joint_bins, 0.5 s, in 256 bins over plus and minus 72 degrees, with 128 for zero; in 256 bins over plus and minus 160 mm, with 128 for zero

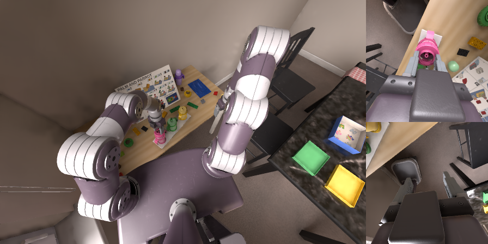R joints 36 36 8 120 0 15 -37, 333 -388 248, 0 0 -100, 0 -100 0, 80. L joints -28 33 60 57 1 42 157, 382 13 161, -18 8 -98, 76 64 -9, 41. Torso joints 832. Base. Camera 3 -23 939, 44 -15 -89, -32 -95 0

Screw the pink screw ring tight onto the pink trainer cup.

128 128 128 128 128 128 128 218 128 132 125 125 127 132 129 3 128 128 128 128
